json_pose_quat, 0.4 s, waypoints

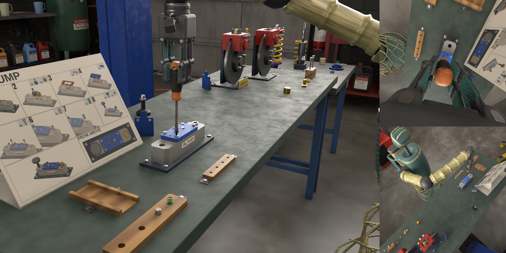R 707 241 244, 1 1 -100, 99 -12 1, 31. Camera 326 1094 453, 35 -87 -36, -93 -38 0
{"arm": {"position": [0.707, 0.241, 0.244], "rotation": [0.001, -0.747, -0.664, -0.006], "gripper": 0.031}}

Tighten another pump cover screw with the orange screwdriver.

{"arm": {"position": [0.710, 0.240, 0.240], "rotation": [-0.001, -0.957, -0.290, -0.003], "gripper": 0.023}}
